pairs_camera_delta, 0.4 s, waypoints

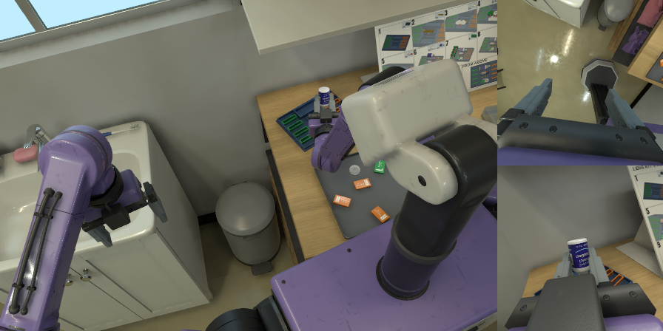R 222 -193 1195, 6 -81 58, 99 -3 -15, 31. L -205 107 724, 14 56 82, 91 -40 12, 94. Base. Camera 1827, -14 -56 -82

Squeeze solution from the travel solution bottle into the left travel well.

R: position x=+0 y=+0 z=+0 grip=-30 | L: position x=+0 y=+0 z=+0 | base forward=+0 left=+0 turn_left=+0.0
